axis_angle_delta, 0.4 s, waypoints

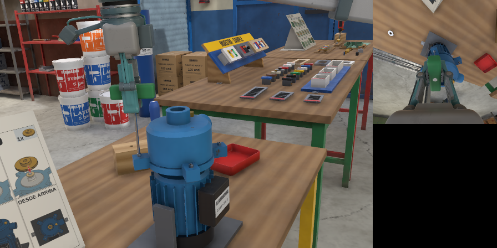R 877 223 302, -1 -2 -100, 47 -88 1, 20. Base. Camera 490 680 451, 50 -81 -31, -86 -51 -5

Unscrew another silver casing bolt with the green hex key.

position: -0.1 0.2 -0.1; rotation: 0.00 0.00 1.00 52.3; gripper: 1.1
base: 0.0 0.0 0.0
